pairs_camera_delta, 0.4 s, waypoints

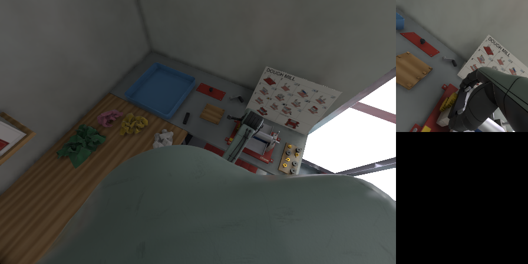R 268 -45 895, -1 46 89, 48 -78 40, 81, tips 20 7 149, 31 108 150, 8 108 150, -13 51 68. Base. Camera 1699, 0 -45 -89

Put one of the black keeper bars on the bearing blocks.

position x=+0 y=+1 z=+3 rotation rx=+0.1 ry=+0.1 rz=+0.0 grip=-13 thumb thumb_x=+0 thumb_y=+1 thumb_z=+0 index index_x=+0 index_y=+0 index_z=+1 middle middle_x=+0 middle_y=-1 middle_z=+0 ring ring_x=+0 ring_y=+0 ring_z=+0 | base forward=+0 left=+0 turn_left=+0.0
